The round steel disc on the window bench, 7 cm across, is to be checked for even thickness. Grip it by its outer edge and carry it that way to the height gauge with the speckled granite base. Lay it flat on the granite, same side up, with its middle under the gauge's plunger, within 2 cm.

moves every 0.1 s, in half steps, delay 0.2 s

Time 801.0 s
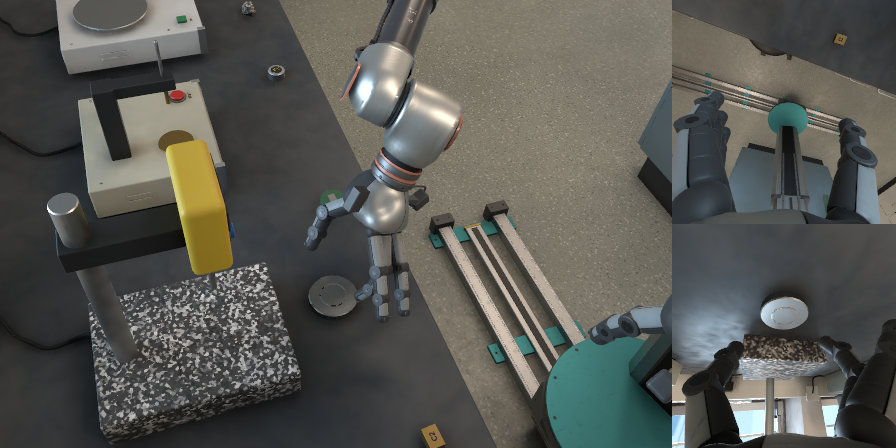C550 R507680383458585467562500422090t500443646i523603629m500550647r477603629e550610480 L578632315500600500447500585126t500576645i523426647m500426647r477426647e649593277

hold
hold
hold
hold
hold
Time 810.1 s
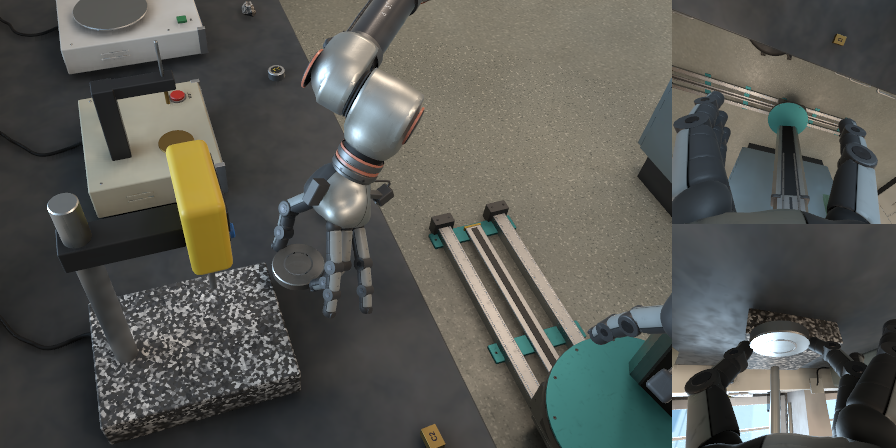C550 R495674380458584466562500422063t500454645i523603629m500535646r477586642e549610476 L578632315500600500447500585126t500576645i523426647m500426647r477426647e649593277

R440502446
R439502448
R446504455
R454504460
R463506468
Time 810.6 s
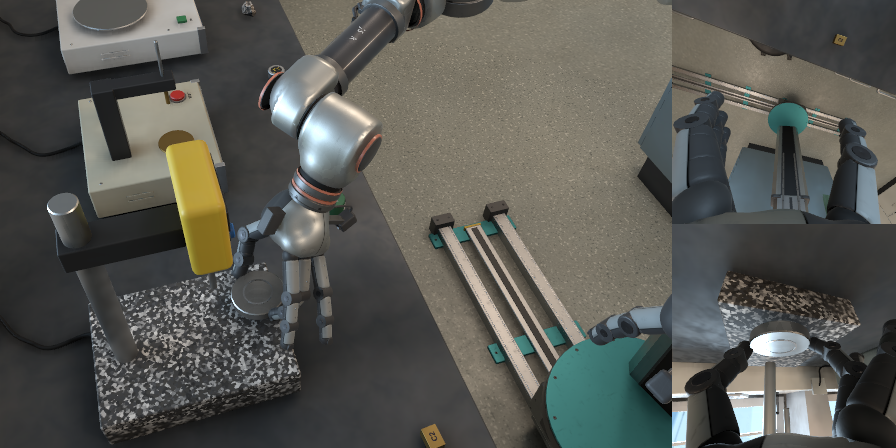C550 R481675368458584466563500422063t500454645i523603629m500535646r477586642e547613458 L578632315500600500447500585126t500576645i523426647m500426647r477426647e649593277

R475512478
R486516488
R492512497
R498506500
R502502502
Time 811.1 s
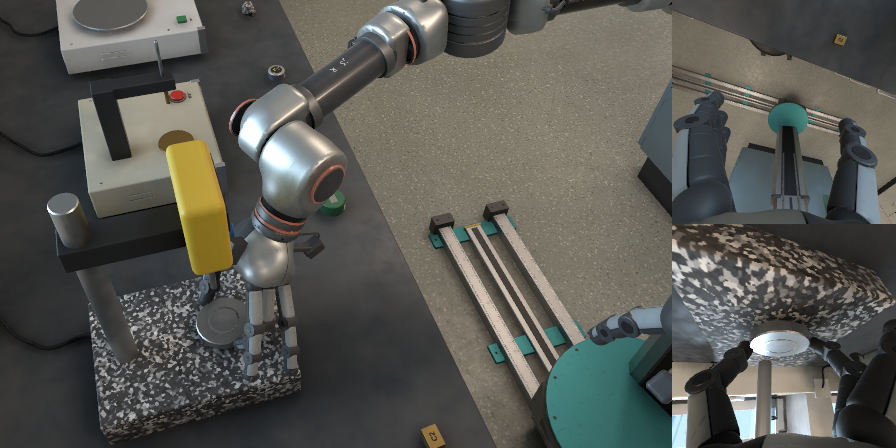C550 R472678360458584466563500422063t500454645i523603629m500535646r477586642e549617443 L578632315500600500447500585126t500576645i523426647m500426647r477426647e649593277

R502502500
hold
hold
hold
R500504500t500515498m500478495
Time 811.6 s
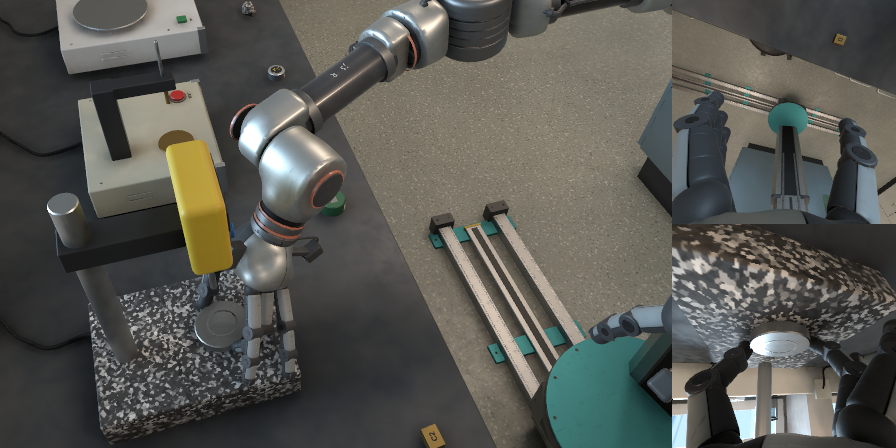C550 R471679360458584466562500422064t500454645i523603629m500535646r477586642e549618443 L578632315500600500447500585126t500576645i523426647m500426647r477426647e649593277

Rt500501500m500499500
Rt500499500m500501500
Rt500499500m500501500
Rt500499500m500502500
Rt500498500m500502500
Rt500493500m500514500r500507495
Rt500486500m500522500r500511492
Rt500478499m500529499r500512491
R500502502t500482500m500527498r500510492
R507492507t500487501m500528495r500507495
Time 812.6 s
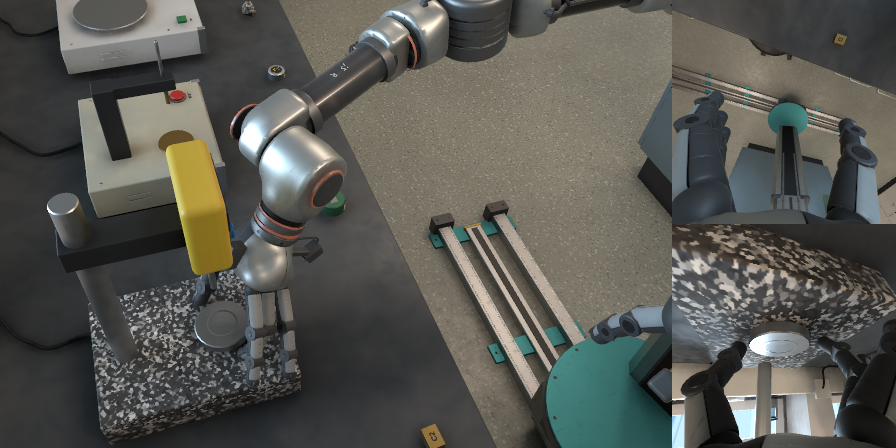C550 R471679360458584466562500422091t500443645i523603629m500551646r477593636e549618443 L578632315500600500447500585126t500576645i523426647m500426647r477426647e649593277

R516480513t500492500m500515498
R530468525t500497501m500502502r500502498
R545460536t500498500m500494503
R558456546500500500500t500498500r500501499
R563454551m500496501r500502498
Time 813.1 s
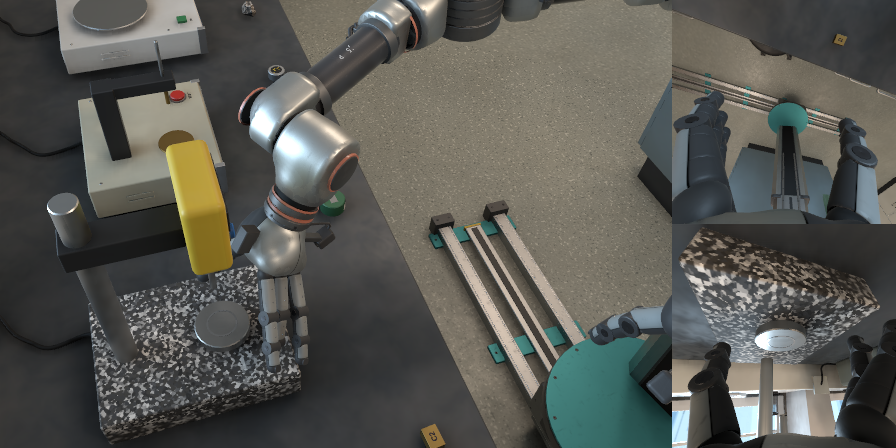C550 R476675364457584466562500422126t500426645i523603629m500579645r477601631e548615450 L578632315500600500447500585126t500576645i523426647m500426647r477426647e649593277

R564456553
R565460551r500504496
R558464544r500504496
R547470538r500503498e510478550
R536480528e508484536
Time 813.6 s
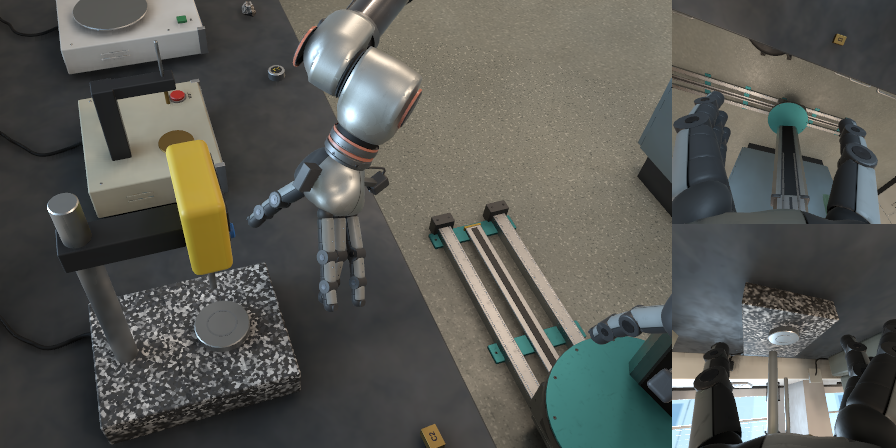C550 R493663378457583466562500422126t500424645i523603629m500574646r477599632e548606473 L578632315500600500447500585126t500576645i523426647m500426647r477426647e649593277

R525486520r500503497e508488528
R513494510r500502498
R504498503
hold
hold
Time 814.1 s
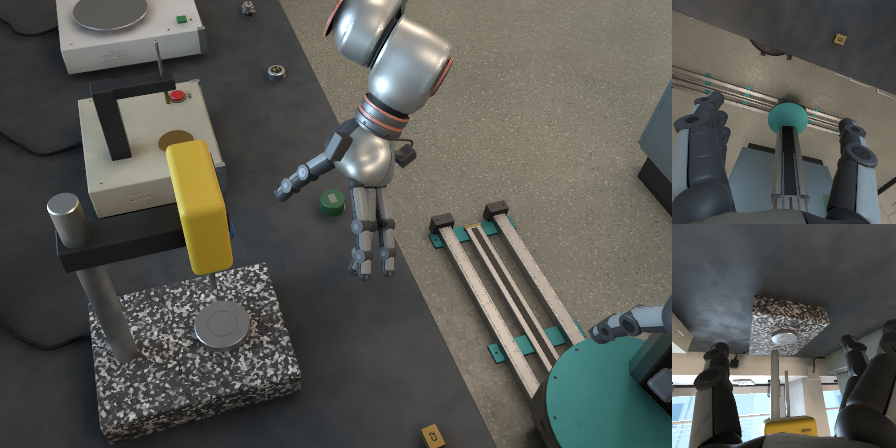C550 R501658384457584466562500422126t500424645i523603629m500574646r477602629e550602482 L578632315500600500447500585126t500576645i523426647m500426647r477426647e649593277

hold
hold
hold
hold
hold
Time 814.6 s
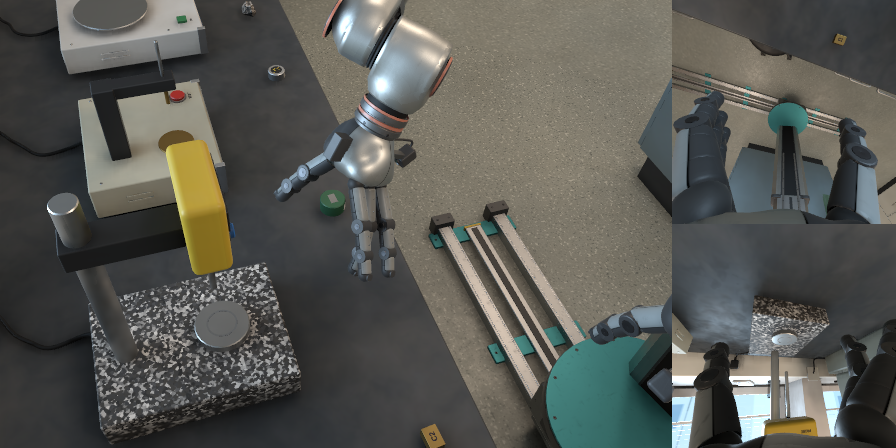C550 R501659384457584466562500422126t500424645i523603629m500574646r477603629e550602482 L578632315500600500447500585126t500576645i523426647m500426647r477426647e649593277

hold
hold
hold
hold
hold
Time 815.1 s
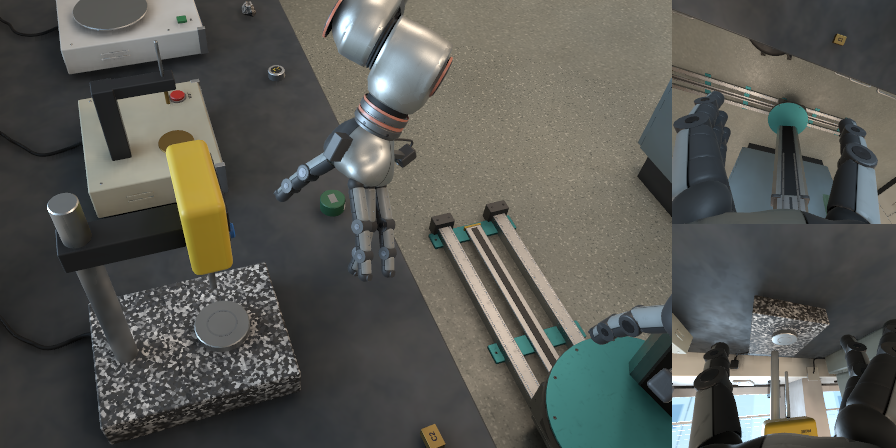C550 R501659384457584466562500422126t500424645i523603629m500574646r477603629e550602482 L578632315500600500447500585126t500576645i523426647m500426647r477426647e649593277

done
